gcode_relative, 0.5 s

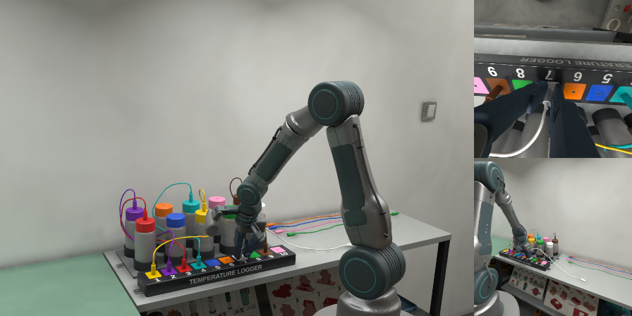R 496 6 58, 31 -11 -94, 46 89 5, 11. Base. Camera -544 979 691, 72 -66 -22, -67 -74 3

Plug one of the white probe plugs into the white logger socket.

G91 G1 X-0.8 Y0.4 Z-4.3 A0.0 B0.0 C0.0 S0.0
